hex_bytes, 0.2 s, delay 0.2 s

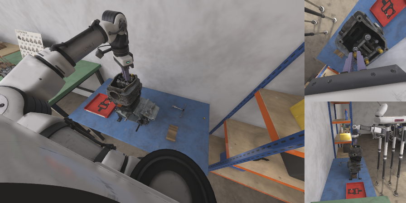R -132 318 432, -2 100 0, -58 -1 81, 11. Base. Head 21 50. Camera 792, 0 77 64, 100 0 0

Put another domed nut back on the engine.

80080483B800800800FFF800800800800800
